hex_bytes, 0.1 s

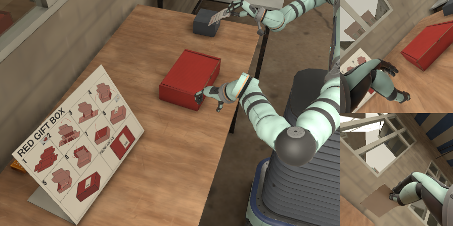R 257 838 1423, -86 42 30, -39 -91 14, 0, tips 13 33 104, 18 40 105, 4 42 105. L 137 889 900, -6 98 17, 86 13 -50, 56, tips 12 -5 105, 18 -74 105, 4 -74 106. Base. Camera 1033, 0 72 70, 100 0 0

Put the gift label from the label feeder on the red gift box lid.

91D80F7D67E37FD7ECFFF8008008008008008008008008007FC8028008008008004AD800800800800800800800800800800800800
